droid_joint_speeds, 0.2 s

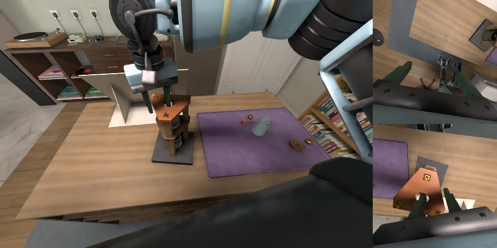R joints 144 13 -100 89 -66 86 63, 488 -14 258, 0 0 -100, -17 99 0, 44. L joints 156 64 -82 121 -52 115 -113, 329 300 383, 0 0 -100, 0 -100 0, 110. Torso joints 385. Base. Camera 197 -20 504, 62 -17 -76, -26 -97 0

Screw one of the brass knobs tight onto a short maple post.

[0.22, -0.02, 0.02, -0.13, 0.21, 0.14, -0.10, 0.60, 0.02, -0.01, 0.01, -0.01, 0.02, 0.02, 0.01, 0.00, -0.008, 0.000, 0.000, 0.00]
